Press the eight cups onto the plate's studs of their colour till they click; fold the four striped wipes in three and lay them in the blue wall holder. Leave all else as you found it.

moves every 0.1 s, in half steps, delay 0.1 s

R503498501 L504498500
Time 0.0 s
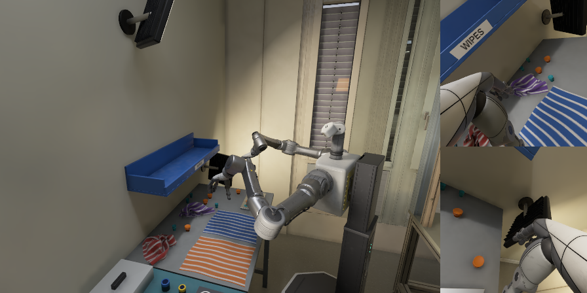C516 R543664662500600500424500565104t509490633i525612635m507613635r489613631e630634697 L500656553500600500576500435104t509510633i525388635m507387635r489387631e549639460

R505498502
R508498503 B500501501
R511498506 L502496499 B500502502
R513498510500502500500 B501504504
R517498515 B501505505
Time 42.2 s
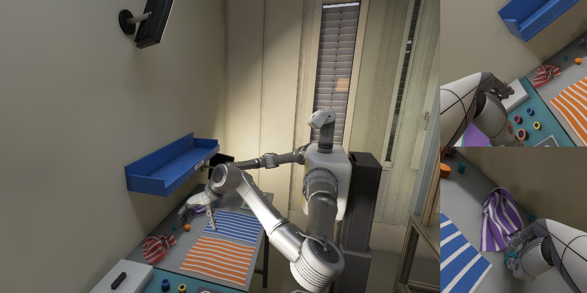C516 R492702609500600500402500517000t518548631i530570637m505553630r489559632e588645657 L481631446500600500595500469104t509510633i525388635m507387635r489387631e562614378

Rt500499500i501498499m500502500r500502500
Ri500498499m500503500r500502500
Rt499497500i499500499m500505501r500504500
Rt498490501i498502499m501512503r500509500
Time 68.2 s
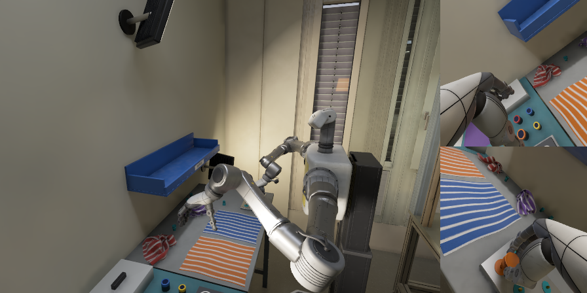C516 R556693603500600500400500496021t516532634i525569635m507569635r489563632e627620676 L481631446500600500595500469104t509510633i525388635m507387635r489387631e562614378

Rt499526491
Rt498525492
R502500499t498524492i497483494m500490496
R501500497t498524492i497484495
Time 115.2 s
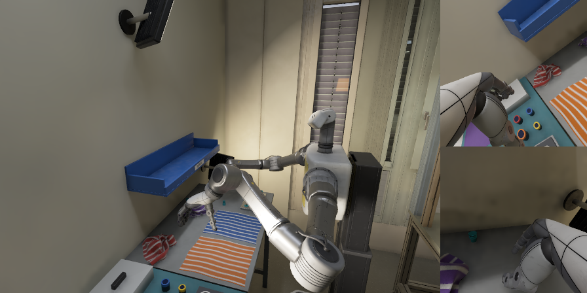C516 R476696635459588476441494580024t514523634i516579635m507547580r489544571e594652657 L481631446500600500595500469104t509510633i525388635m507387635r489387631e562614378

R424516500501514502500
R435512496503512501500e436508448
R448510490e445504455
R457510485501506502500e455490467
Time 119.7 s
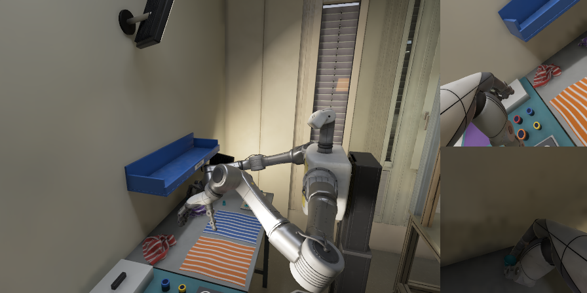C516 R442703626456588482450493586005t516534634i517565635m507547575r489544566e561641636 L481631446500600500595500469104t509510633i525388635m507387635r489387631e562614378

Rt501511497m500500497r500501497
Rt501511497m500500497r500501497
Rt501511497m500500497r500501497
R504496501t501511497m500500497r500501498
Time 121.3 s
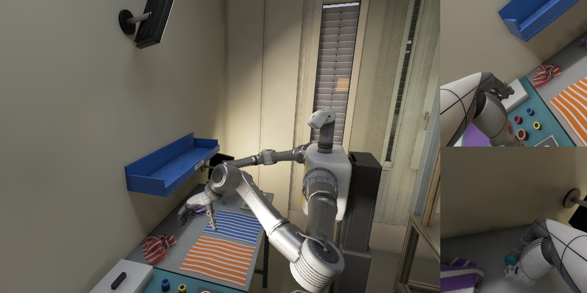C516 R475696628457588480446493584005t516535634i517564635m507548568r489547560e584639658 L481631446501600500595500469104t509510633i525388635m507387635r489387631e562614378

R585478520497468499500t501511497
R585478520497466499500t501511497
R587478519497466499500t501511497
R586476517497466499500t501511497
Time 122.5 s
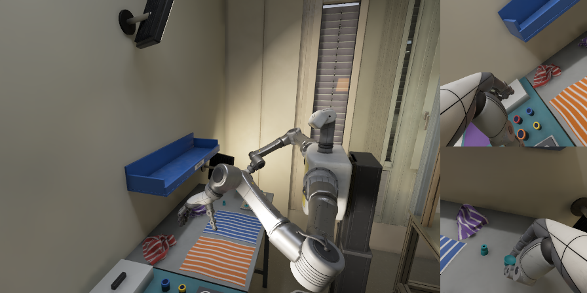C516 R529687636479588459407495538005t516535634i517564635m507548568r489547560e632605677 L481631446500600500595500469104t509510633i525388635m507387635r489387631e562614378

R566500503498486501500
R543500502498492501500
R531502498498494501500
R527502497498494501500
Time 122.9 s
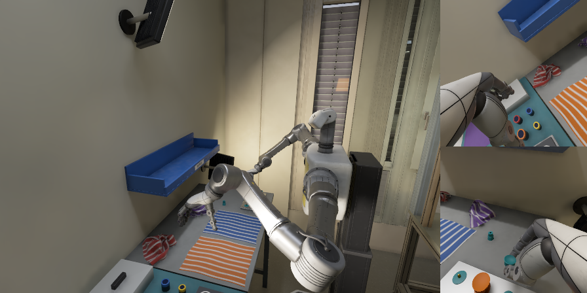C516 R541686637482588456404495529005t516535634i517564635m507548568r489547560e642598676 L481631446500600500595500469104t509510633i525388635m507387635r489387631e562614378

R527502497498492501500e546538497
R529500499e557552494
R533510497498494501500e566580488 Le498500501
R532518500500494500500e571610480
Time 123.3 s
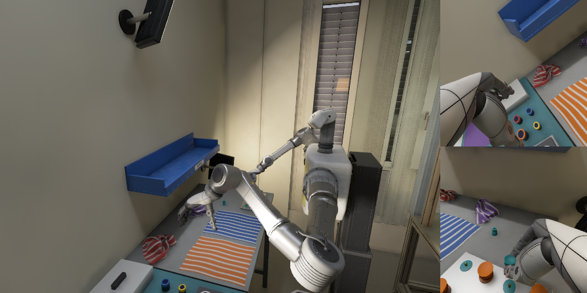C516 R547687636484588455403495525005t516535634i517564635m507548568r489547560e651604675 L481631446500600500595500469104t509510633i525388635m507387635r489387631e562614378

R523526505e554602480
R511524509e527568485
R503520501e510540492
R500514500e504528494
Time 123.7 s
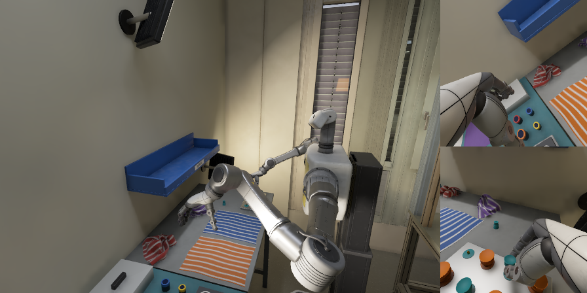C516 R550692637485588455403496523005t516535634i517564635m507548568r489547560e662622671 L481631446500600500595500469104t509510633i525388635m507387635r489387631e561614378

Re503516497
hold
hold
hold
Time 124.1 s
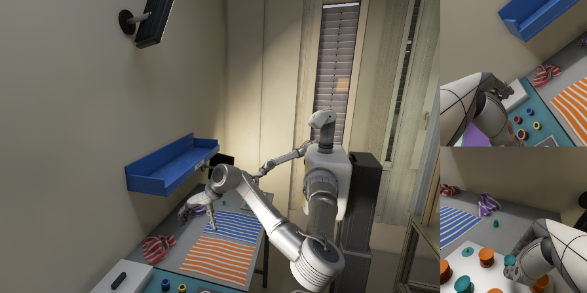C516 R550694637486588455403496523007t516533635i517565636m507548568r489547560e663626671 L481631446500600500595500469104t509510633i525388635m507387635r489387631e561614378

hold
hold
hold
R501498496
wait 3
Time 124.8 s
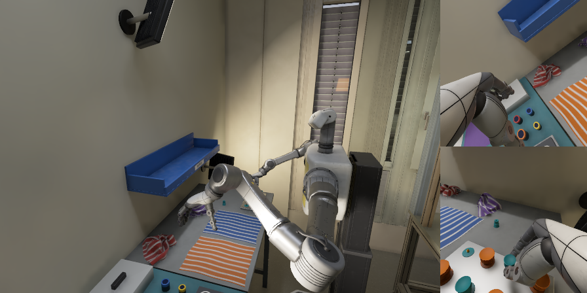C516 R550694636486588455403496522008t516533635i517566636m507548568r489547560e663625671 L481631446500600500595500469104t509510633i525388635m507387635r489387631e561614378

R503500501501504502500t502515495i502485495
R503504503501510502500t502518494i502482494
R503506503500512500500t502519494i503482494
R501506504500512500500t502519494
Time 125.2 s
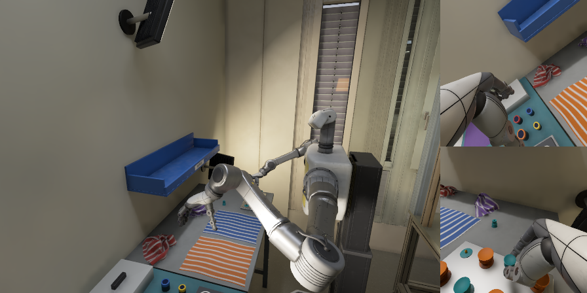C516 R550694637483588456404495527007t516533634i517566636m507548568r489547560e663624671 L481631446500600500595500469104t509510633i525388635m507387635r489387631e561614378

Rt502519494
Rt502519494
Rt502519494
Rt502519494
Rt502519494
R502502499t502519494
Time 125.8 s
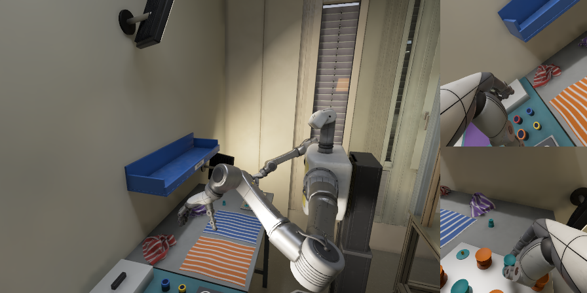C516 R550695637481588456405495531007t516533634i517566636m507548568r489547560e662622671 L481631446500600500595500469104t509510633i525388635m507387635r489387631e561614378

R504506499t502518494
R504508499t502518494
R502508499t502518494
R502506499t502518494
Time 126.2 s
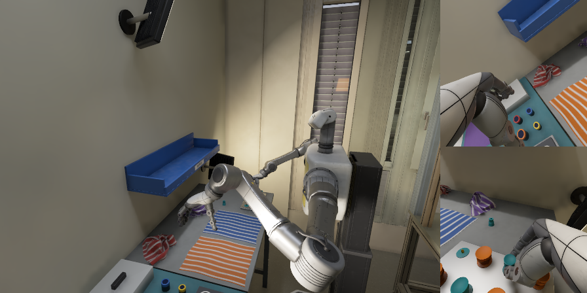C516 R550696637481588456405495531007t516533634i517566636m507548568r489547560e662623671 L481631446500600500595500469104t509510633i525388635m507387635r489387631e561614378

R502506499t502518495
R502508499
R502506499
R502504499
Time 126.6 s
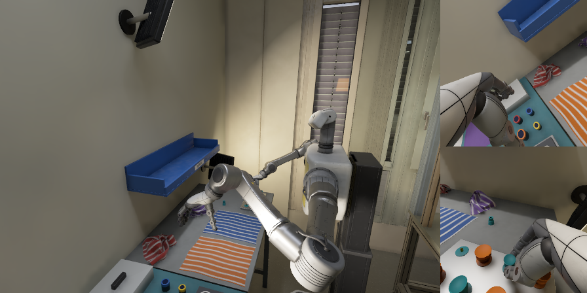C516 R550698637481588456405495531007t516534634i517566636m507548568r489547560e662625671 L481631446500600500595500469104t509510633i525388635m507387635r489387631e561614378

R504504499
R503506497
R503508497
R502508499
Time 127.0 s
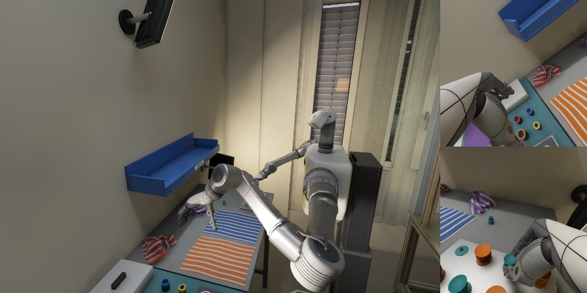C516 R550698637481588456405495531007t516534634i517566636m507548568r489547560e662626671 L481631446500600500595500469104t509510633i525388635m507387635r489387631e561614378

R502508499
hold
hold
R503504497
R503502497
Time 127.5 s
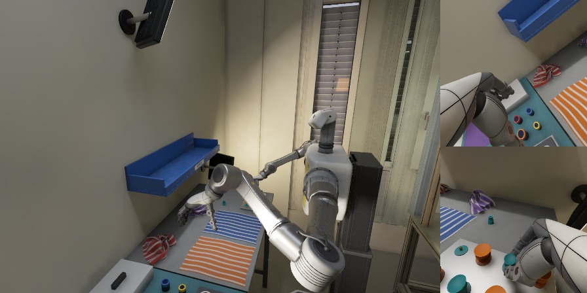C516 R550699638481588456405495531007t516534634i517566636m507548568r489547560e662626671 L481631446500600500595500469104t509510633i525388635m507387635r489387631e561614378

R503498497
R503494497
R503492497
R503490497
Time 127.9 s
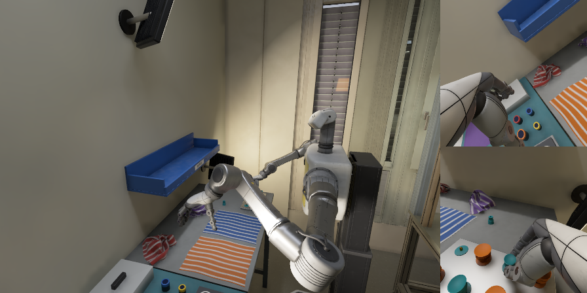C516 R550698638481588456405495531007t516534634i517566636m507548568r489547560e662625671 L481631446500600500595500469104t509510633i525388635m507387635r489387631e561614378

hold
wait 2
R501494497t501509498i501490497
R501496497t500499500i500499500
Ri500501500
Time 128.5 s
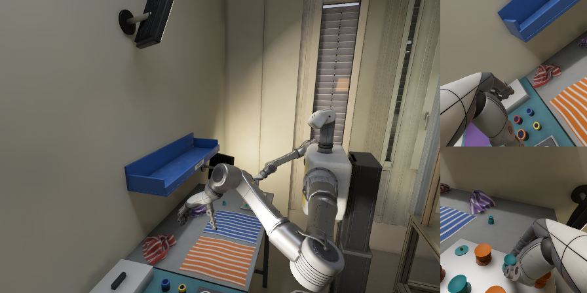C516 R550698638481588456405495531007t516534635i517567636m507548568r489547560e662625671 L481630446500600500595500469104t509510633i525388635m507387635r489387631e561614378

hold
Rt500500499i500500499
Rt500499500i500500499
Rt499495500i500504500m500500501
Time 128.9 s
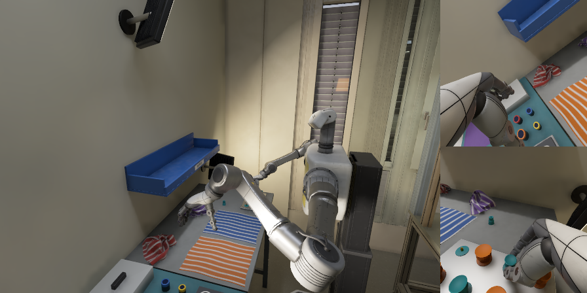C516 R550698637481588456405495531010t516532634i517569636m507548568r489547560e662625671 L481631446500600500595500469104t509510633i525388635m507387635r489387631e561614378

Rt499493500i500508500m500500502r500498505
Rt499491500i500510500m500499508
Rt499495500i500506500m500500506r500499506
Rm499500507r500499506
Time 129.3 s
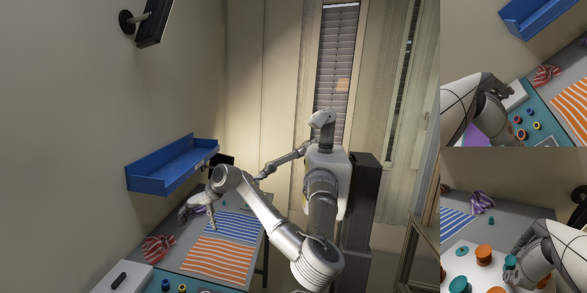C516 R550698637481588456405495531021t514525634i517577636m507548571r489545564e662625671 L481631446500600500595500469104t509510633i525388635m507387635r489387631e561614378

R502496499m499500506
R502488499r500499503
R502478499m500500502r500499502
R497464499
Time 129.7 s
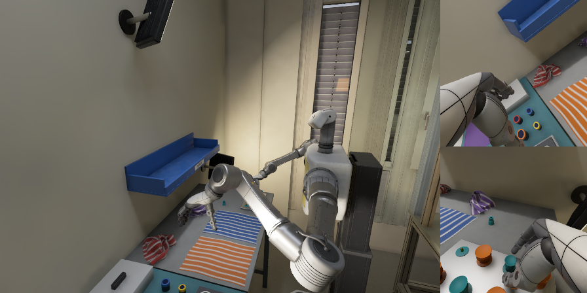C516 R550697637481588456405495531024t514523634i517579636m506547579r489544570e662624671 L481631446500600500595500469104t509510633i525388635m507387635r489387631e561614378

R491456499498502501500
R468462498494502502500
R444476498491502503500
R427490497488502502500m500500501
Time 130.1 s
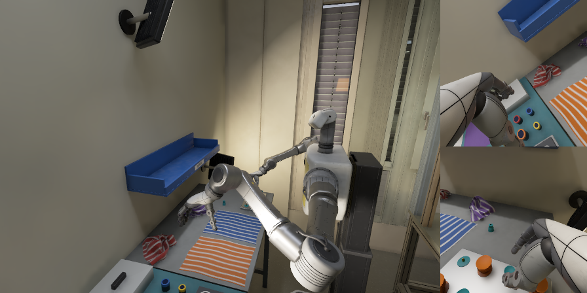C516 R547690637480587455405495532024t514523634i517579636m506547580r489543571e661621672 L481631446500600500595500469104t509510633i525388635m507387635r489387631e561614378

R420498495488504502500
R418504494487504504500
R418508494487504504500
R422520493489504504500
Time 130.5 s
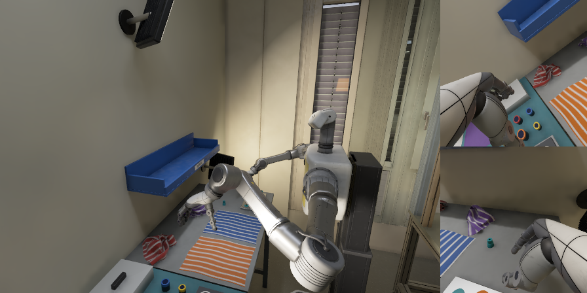C516 R531689636478582447406497534024t514523634i517579636m507547580r489543571e649634672 L481631446500600500595500469104t509510633i525388635m507387635r489387631e561614378

R427530491489504506500
R439546487491504505500
R451552485491502505500
R464546481
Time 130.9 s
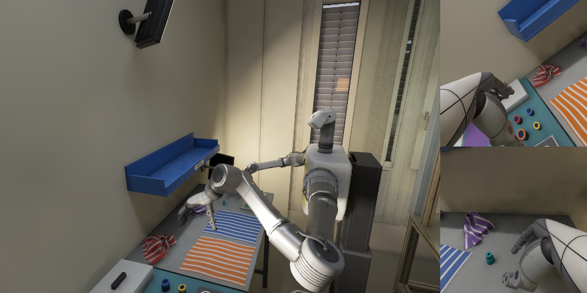C516 R515695633475577441407498536024t514523634i517579636m507547580r489543571e636649668 L481631446500600500595500469104t509510633i525388635m507387635r489387631e561614378

R475534477497502503500
R483522476
R490514476
R494506481
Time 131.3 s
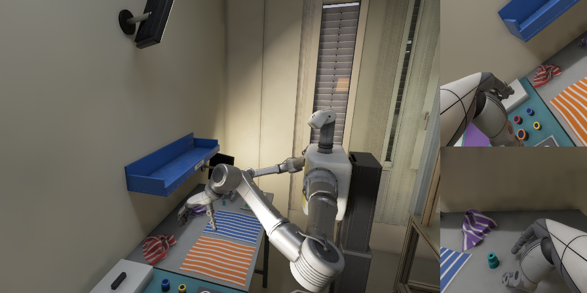C516 R508703629474574438407497536024t514523634i517579636m507547580r489543571e630657664 L481631446500600500595500469104t509510633i525388635m507387635r489387631e562614378

R496504487
R500502494
hold
hold
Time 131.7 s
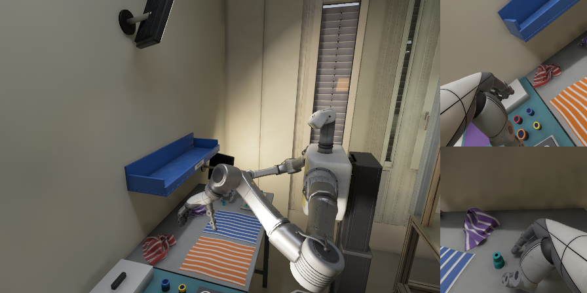C516 R507704626474574439407497536024t514523634i517579636m507547580r489543571e628658663 L481631446500600500595500469104t509510633i525388635m507387635r489387631e562614378

hold
hold
R499498496t500501499i499498499
R497500491t501506499i500493499m500500499r500500499
R495500485t500502500i499498500m500500499r499500500
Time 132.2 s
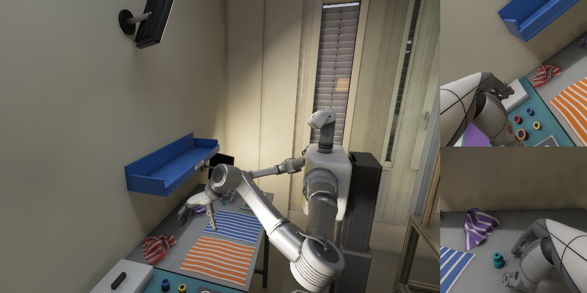C516 R507704625474574439407497536023t514524634i516578635m507547580r489543571e628657663 L481631446500600500595500469104t509510633i525388635m507387635r489387631e562614378

R494500481500498500500t500504499i500495499r500500499
R493498479t500498500i500501500m500500501r500500501
R496500480
R497500484499500503500
